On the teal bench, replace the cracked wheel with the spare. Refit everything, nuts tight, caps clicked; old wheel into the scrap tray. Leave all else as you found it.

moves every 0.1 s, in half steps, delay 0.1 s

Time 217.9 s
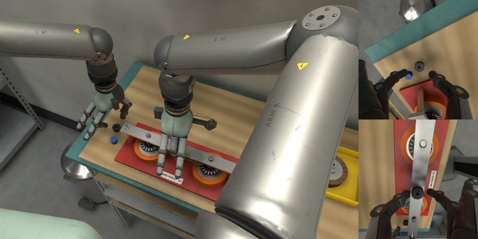C555 R489679353499600493487493401035t500473645i523598633m500526647r477602629e540567319 L438693387494600496582508557044t500532645i523397629m500470646r477399631e393580350

R498500498500386498500
R498498498500386500500e477488509
R498498498502384500500e489500505
R499498496502384500500i500504496e494502503
R499498496500386500500e498502502
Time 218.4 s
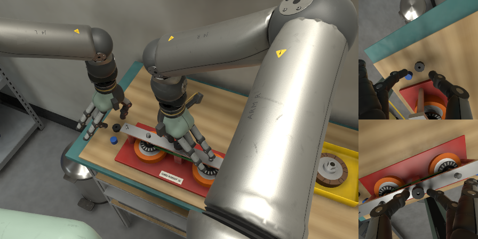C555 R489679353505600496581493442035t500473645i523597634m500526647r477602629e534562321 L438693387494600496582508557044t500532645i523397629m500470646r477399631e393580350

R499498496500384498500e502504500
R499500496502384498500e504502499
R499498496500384500500e506500497
R501498496500386500500i500504497
R500498498502388500500
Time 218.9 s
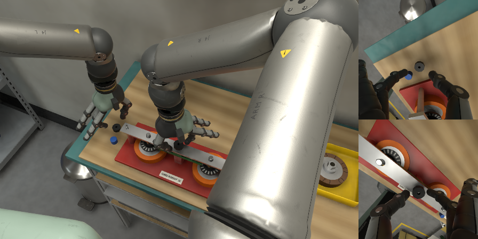C555 R489679353506600503589493546035t500473645i523597634m500526647r477602629e535561320 L438693386494600496582508557044t500532645i523397629m500470646r477399631e393580350

R500498498502422500500
R498498498500470500500i500504496
R498498498
Ri500504497
Rt500501500i500503497m500498500
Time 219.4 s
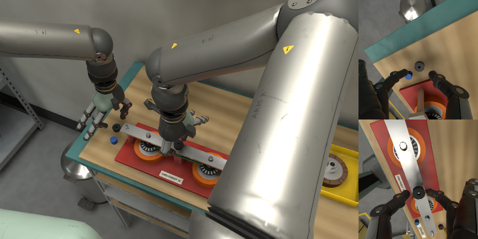C555 R489679353504600506559493580035t500473645i523599632m500526647r477602629e535558319 L438693386493600496582508557044t500532645i523397629m500470646r477399631e393580350

Rt500504500i500503497m500495500
Rt500508500m500494500
Rt500505500m500494499
Rt500505500m500494499
Rt500501500m500498499
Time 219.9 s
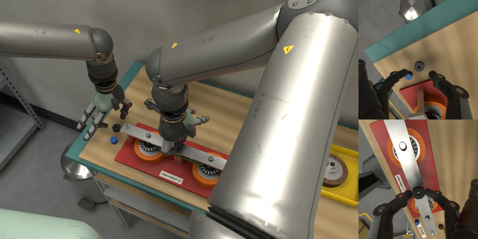C555 R489679353504600505559493580025t500478645i523602629m500521647r477602629e535558319 L438693386493600496582508557044t500532645i523397629m500470646r477399631e393580350

Rt500503499i500499501m500493498r500499501
Rt500507498i500495505m500488496r500496503
R498498498500504500500t500508497i500494505m500486495r500494505
R498498498500540500500i500494505r500494505
R498498498500586500500t500508497i500494505m500486495r500494505
R498498498500610500500i500494505r500494505
R498498498500616500500i500493505r500493505e495526507
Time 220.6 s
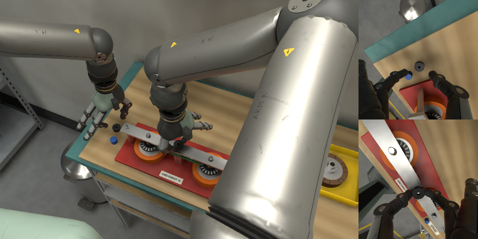C555 R489679353505600504582493557022t500480644i523596635m500520646r477596635e535561320 L438693386493600496582508557044t500532645i523397629m500470646r477399631e393580350

R498498498500618500500
R500498498500618500500
R500498498500618500500i500497502m500487496
R500498498498618500500i500496502
R500498498500618500500
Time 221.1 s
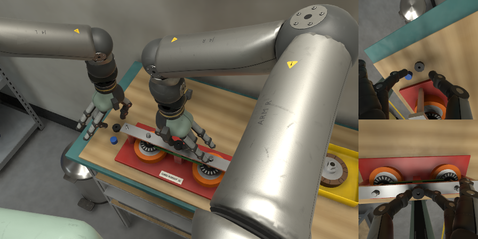C555 R489679353506600497588493453022t500479645i523589640m500519646r477586642e537568320 L438693387494600496582508557044t500532645i523397629m500470646r477399631e393580350

R501498496500616500500e515524494
R501498496500616502500t500509497i500496502
R501498496500616500500
R501498496500618500500
R501498496500618500500i500497501e517512490
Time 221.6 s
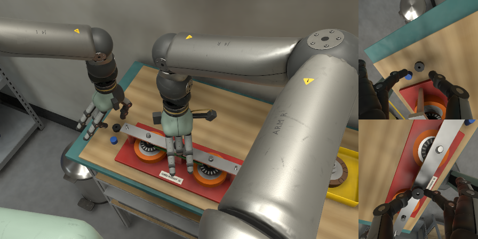C555 R489679353500600493498493400022t500479645i523583643m500518646r477586642e543576318 L438693387494600496582508557044t500532645i523397629m500470646r477399631e393580350

R501498496500616500500e515502492
R501498496500616500500i500497501
R501498496500618502500e520522486
R501498496500618502500
R499498496500620502500
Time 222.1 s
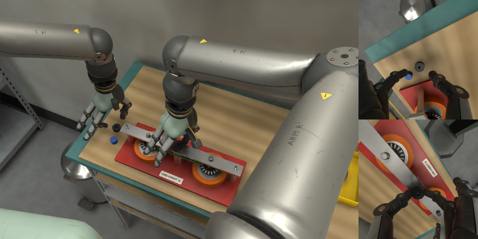C555 R489679353494600497410493457022t500479645i523579645m500519646r477586642e548580314 L438693387494600496582508557044t500532645i523397629m500470646r477399631e393580350

R499498494500618500500e509522491
R499498496500618500500
R499498496500616500500e500516498
R499498496500616500500
R498498498500614502500e491502507
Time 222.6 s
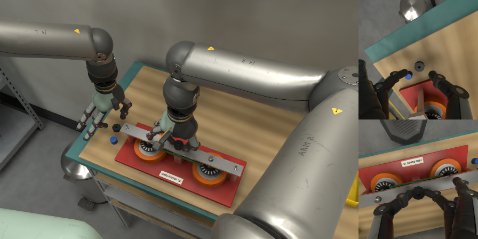C555 R489679353495600505422493562022t500480644i523579645m500519647r477586642e551586311 L438693386493600496582508557044t500532645i523397629m500470646r477399631e393580350

R498498498500614502500e486490512
R498498498500610500500
R498498498500582500500e484498512
R498498498500540500500
hold
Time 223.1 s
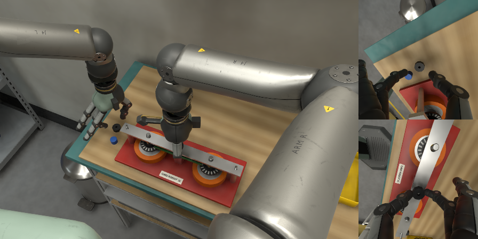C555 R489679353500600507507493599022t500480644i523579645m500519647r477586642e549585313 L438693386494600496582508557044t500532645i523397629m500470646r477399631e393580350

R501498496t500505499m500491497
Rt500502499i500502499m500494498r500504497
R500498498500498500500t500501500i500501500m500497499r500502499
R500498498500494500500t500501500i500499500m500499500r500501500e498486504
R501498496500492500500t500500499i500499500m500500499e495478505
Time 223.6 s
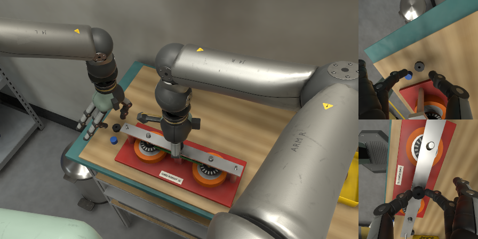C555 R489679353501600507511493599023t500479644i523580644m500520647r477586642e548585313 L438693386493600496582508557044t500532645i523397629m500470646r477399631e393580350

R499498496500490500500t500500499i500499500m500501500e493486505
R498498498500462500500t500499500e498488502
R500498498500418500500t500498500i500502499m500501500r500502499
R500498498500392500500t500494500i500505498m500505499r500504497
R500498498500386500500t500494500i500511494r500510493e502482498
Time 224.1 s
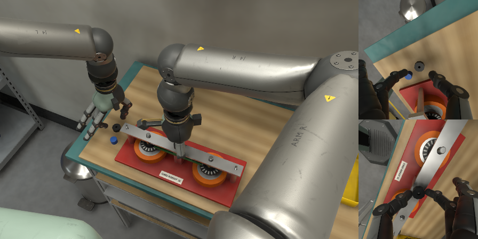C555 R489679353498600507477493597027t500478644i523578644m500522647r477585642e549580313 L438693386493600496582508557044t500532645i523397629m500470646r477399631e393580350

R498498500502386500500t500496501i500514492m500503500r500511492
R498496500502388500500i500513491r500512491
R498498498500386498500i500511493r500508493
R498498500500386498500i500508494m500499500r500506495
R498498500500386500500i500506495
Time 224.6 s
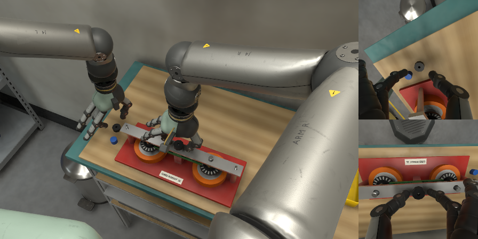C555 R489679353493600502404493526036t500473645i523596634m500526647r477600632e549576313 L438693386493600496582508557044t500532645i523397629m500470646r477399631e393580350

R498498500500386500500i500504497r500504496
R498498498502384500500r500502498e476474515
R498498498502386500500r500502498
R498496500500386498500r500503497
R498498498500384498500e463470520
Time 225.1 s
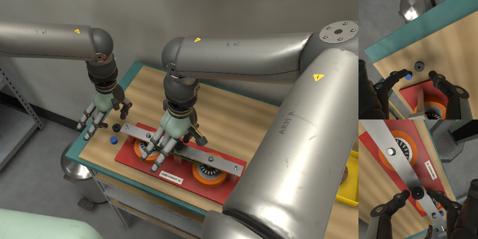C555 R489679353494600495432493428035t500473645i523603629m500526647r477600631e544570316 L438693386493600496582508557044t500532645i523397629m500470646r477399631e393580350

R496498498500386500500
R496498498502384500500
R498498498502386498500
R499498496500386498500e476492511
R498498498500384500500e485502508
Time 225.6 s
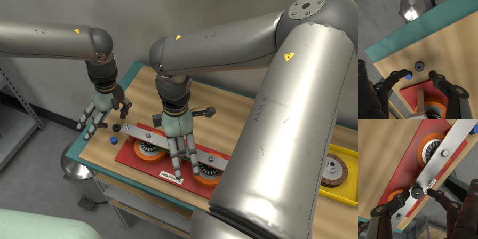C555 R489679353502600493533493406035t500473645i523602629m500526647r477600631e535562320 L438693387493600496582508557044t500532645i523397629m500470646r477399631e393580350

R498500498500384500500e491502505
R499498496502386500500e492498503
R499498496502386500500e500504500
R501498496502384498500e504502499
R501498496500384498500e510510497
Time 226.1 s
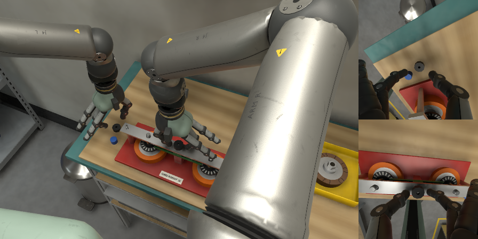C555 R489679353507600499599493486035t500473645i523602629m500526647r477600631e534561321 L438693386493600496582508557044t500532645i523397629m500470646r477399631e393580350

R500498498500384500500
R500500498500386500500
R498498498502412500500
R496498498502458500500
R498498498500490500500
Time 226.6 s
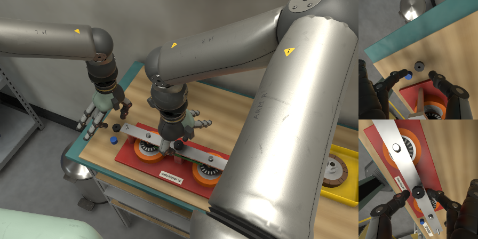C555 R489679353504600505564493576035t500473645i523602629m500526647r477600631e536559320 L438693386493600496582508557044t500532645i523397629m500470646r477399631e393580350

hold
hold
Rt500504500m500496500r500502498
Rt500506500m500495500
Rm500495500
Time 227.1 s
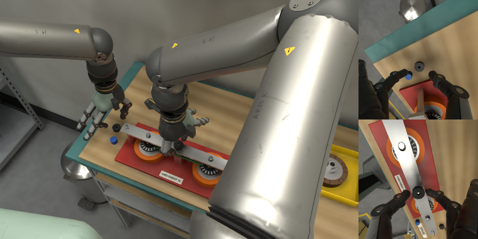C555 R489679353504600505561493579032t500474645i523602629m500524647r477600632e536559319 L438693386493600496582508557044t500532645i523397629m500470646r477399631e393580350

Rt500506500m500495500
Rt500506500m500499500
Rt500509497i500499501m500486495r500502498
Rt500518492i500496503m500472487r500499501
Rt500524488i500494505m500462480r500496503
R500498498500526500500i500494505m500464481r500494505
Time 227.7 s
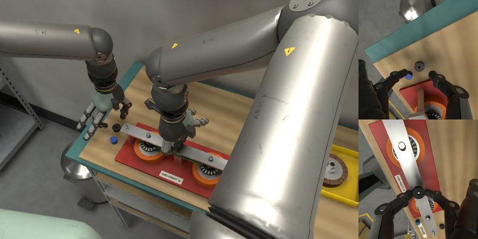C555 R489679353504600505561493579022t500480645i523600632m500520646r477598633e536559319 L438693386493600496582508557044t500532645i523397629m500470646r477399631e393580350

R498496498500572500500t500522490i500494505m500466483r500493505
R498496500500606500500t500518492i500494505m500471487r500493505
R498498500500616500500t500520491i500493505m500468485
R500498500500618500500t500523489m500465482r500495503e497526506
R500498500500618500500t500524489m500464481
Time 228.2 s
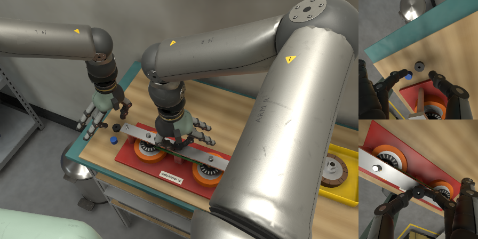C555 R489679353507600501599493512021t500480645i523591639m500519646r477589640e536564320 L438693386494600496582508557044t500532645i523397629m500470646r477399631e393580350

R502498498500618500500i500497502r500497502
R502498498500618500500i500497502r500497502
R502498498498618500500
R502498496500616500500i500499500r500499500e515526494
R502498496500616500500
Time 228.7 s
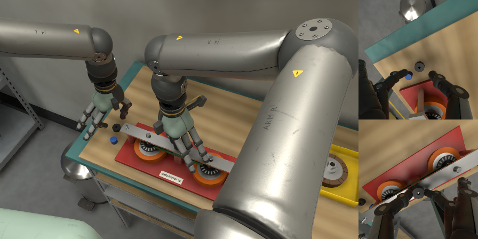C555 R488679353504600494555493417021t500480645i523586642m500519646r477585643e539572320 L438693387494600496582508557044t500532645i523397629m500470646r477399631e393580350

R503498494500616500500i500499500r500499500
R503498494500618500500i500496502r500497501e517514490
R503498494498616502500i500495503r500496502e515502490
R503498492498616502500i500495502r500496502
R501498492500618500500r500496502
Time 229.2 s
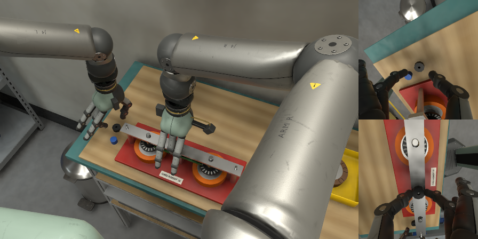C555 R489679353496600494451493413021t500480645i523582643m500519646r477581644e544576317 L438693387494600496582508557044t500532645i523397629m500470646r477399631e393580350

R501498492500618500500e520522484
R499498492500618502500i500498501e515518490
R499498492498616502500
R499498492498616502500
R499498494500616500500
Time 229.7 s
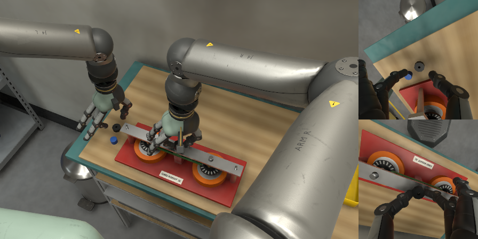C555 R489679353493600500400493505021t500481645i523578645m500519646r477578645e550582312 L438693387493600496582508557044t500532645i523397629m500470646r477399631e393580350

R497498494500618500500e500516498
R497498494500616500500
R497498494500612500500e491500507
R497498496500612502500e489492511
R497498496500610502500
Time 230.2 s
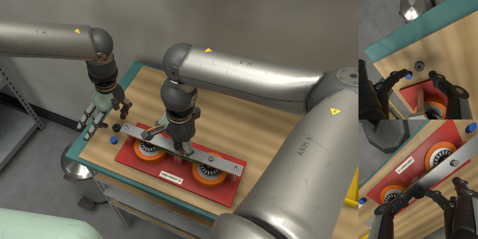C555 R489679353497600506458493591021t500481644i523578645m500519646r477578645e551586311 L438693386493600496582508557044t500532645i523397629m500470646r477399631e393580350

R497496496500594500500e484488514
R496498498500552500500
hold
Rt500520491i500499500m500469485r500499500
Rt500514495i500497501m500478491r500498501
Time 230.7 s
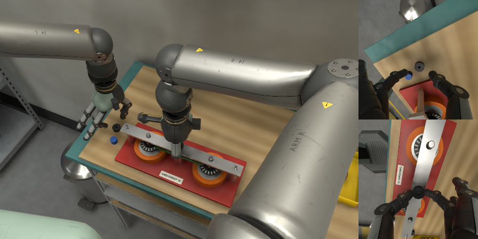C555 R489679353501600507511493599021t500481644i523578645m500519646r477578645e548584313 L438693386493600496582508557044t500532645i523397629m500470646r477399631e393580350

R498496498500498500500t500508498i500499501m500487496
R498496498500496500500t500501500i500501500m500497500r500501500
R498498498500494500500t500500499m500499500
R498498498500490500500t500500499m500500499
R498498498500472500500t500500499m500500499
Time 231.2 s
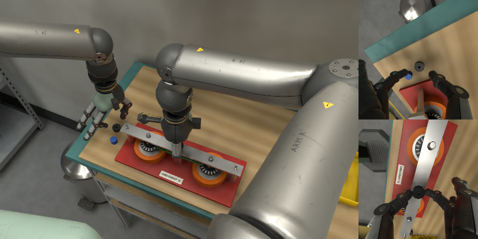C555 R489679353500600507507493599025t500479645i523577646m500521647r477578646e549584313 L438693386493600496582508557044t500532645i523397629m500470646r477399631e393580350

R498498498500432498500t500500499m500500499e500488500
R498498498500398498500t500497500m500503500
R498498498500386500500t500495500i500512494m500504500r500511494
R500500498500386500500i500514492m500503500r500514492e502484498
R500498500502384500500i500514492r500514492
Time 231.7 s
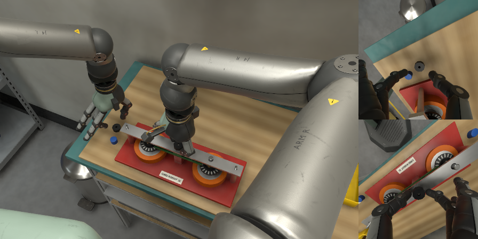C555 R489679353496600505435493576031t500476644i523583643m500525647r477583643e550581313 L438693386493600496582508557044t500532645i523397629m500470646r477399631e393580350

R500496500500384500500t500498500i500512492r500513491e495478507
R500496500500384500500i500511492r500510492
R498500498500386500500i500506495r500505496
R498500498500382498500i500504496r500504497e478474517
R498496500502384498500i500504496
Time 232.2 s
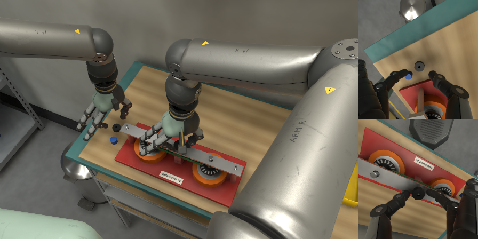C555 R489679353493600498403493478034t500473645i523599633m500525646r477598634e548576314 L438693386493600496582508557044t500532645i523397629m500470646r477399631e393580350

R496496499502384500500r500504496
R496498498500384500500i500504496e467474518
R498498498500384498500r500504496
R498498498500382498500r500504496
R496498499500382500500r500504496e463472518
